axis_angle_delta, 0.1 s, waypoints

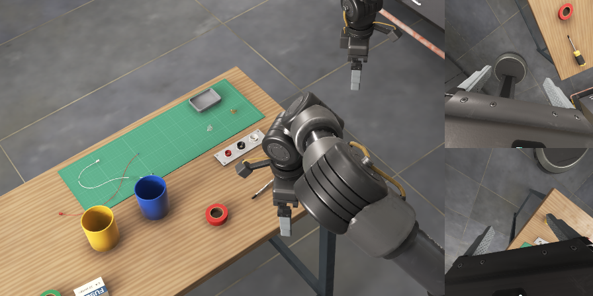R 348 -529 224, 0 0 -100, 0 100 0, 110. L 456 -35 310, 0 0 -100, 0 -100 0, 110. Camera 335 787 1479, 18 -62 -76, -98 -18 -9

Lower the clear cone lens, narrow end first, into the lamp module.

right position: 0.0 0.0 -1.3
left position: 0.0 0.0 -1.3
